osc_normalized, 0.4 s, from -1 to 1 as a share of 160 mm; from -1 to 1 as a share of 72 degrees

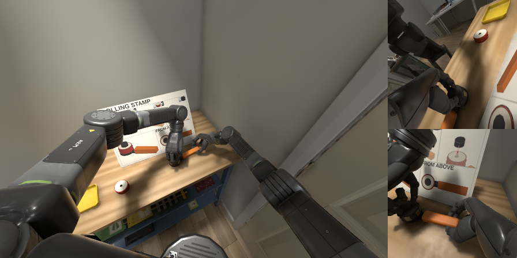R 535 109 19, -37 43 -83, 76 65 0, 22, tips 15 30 123, 24 66 125, 7 67 125, -10 40 60, -21 40 54. L 448 209 51, 0 0 -100, 100 7 0, 19, tips 14 -32 123, 22 -64 124, 3 -67 124, -10 -40 62, -21 -40 55. Base. Camera 73 18 660, 68 15 -71, 22 -98 0

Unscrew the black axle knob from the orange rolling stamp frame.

[0.001, 0.003, -0.003, 0.000, 0.000, 0.000, 0.85, 0.001, -0.019, 0.010, 0.001, 0.012, 0.005, 0.001, 0.014, 0.007, 0.001, 0.006, -0.016, -0.003, 0.008, -0.014, 0.004, 0.004, 0.002, -0.001, -0.003, 0.620, 0.91, -0.014, 0.123, 0.097, 0.012, -0.076, 0.037, 0.008, -0.069, 0.041, 0.001, -0.003, -0.019, -0.004, -0.002, -0.015, 0.000, 0.000, 0.000]
